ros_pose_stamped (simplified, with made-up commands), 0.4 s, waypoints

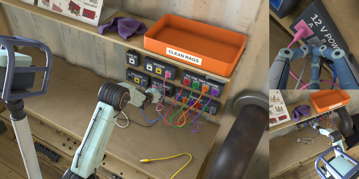R 715 20 148, 88 -1 -48, 17 -93 33, 3, tips 0 -12 146, 4 2 142, -9 9 146. Base. Camera -349 -456 1298, 61 37 -70, 52 -85 0
pose: {position: {x: 0.7147, y: 0.0200, z: 0.1480}, orientation: {x: 0.845, y: 0.162, z: 0.499, w: 0.100}}
gripper: {position: 0.0032}
thumb: {thumb_x: 0.0000, thumb_y: -0.0123, thumb_z: 0.1458}
index: {index_x: 0.0035, index_y: 0.0020, index_z: 0.1419}
middle: {middle_x: -0.0090, middle_y: 0.0085, middle_z: 0.1458}
base: {forward: 0.0000, left: 0.0000, turn_left: 0.000}

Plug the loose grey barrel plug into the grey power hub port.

pose: {position: {x: 0.7182, y: 0.0225, z: 0.1473}, orientation: {x: 0.845, y: 0.162, z: 0.499, w: 0.101}}
gripper: {position: 0.0000}
thumb: {thumb_x: 0.0000, thumb_y: -0.0021, thumb_z: 0.1407}
index: {index_x: -0.0023, index_y: -0.0015, index_z: 0.1381}
middle: {middle_x: 0.0036, middle_y: -0.0020, middle_z: 0.1374}
base: {forward: -0.0001, left: 0.0000, turn_left: 0.000}
